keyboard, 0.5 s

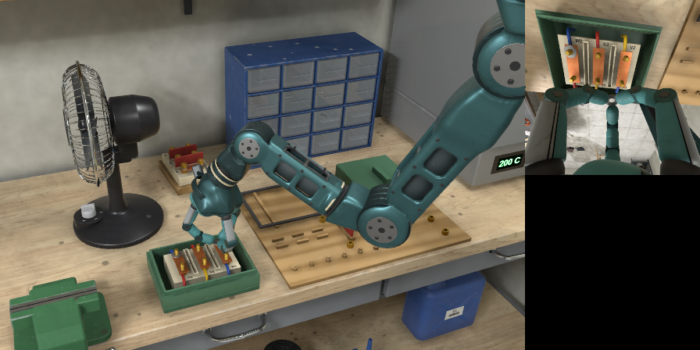R -74 727 910, 1 100 0, 100 -1 -3, 14, tips 0 -16 136, 12 7 137, -14 8 136. Base. Camera 833, 1 53 85, 100 -2 0

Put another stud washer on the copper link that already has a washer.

> a60 f16 s18 q2 x14
